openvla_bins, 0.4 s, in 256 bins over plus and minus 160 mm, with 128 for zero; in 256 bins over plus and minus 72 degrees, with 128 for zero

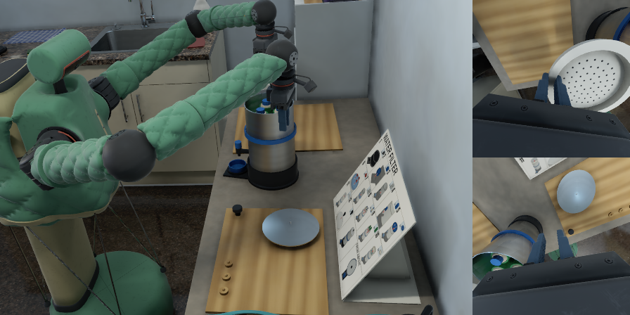R 140 -97 1406, 9 84 53, -31 53 -79, 24. L 114 -330 1792, 8 84 53, -49 50 -72, 12. Base. Camera 984, -8 -84 -53

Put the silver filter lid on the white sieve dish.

134 217 129 128 127 127 55 135 138 56 129 128 128 16 128 128 128
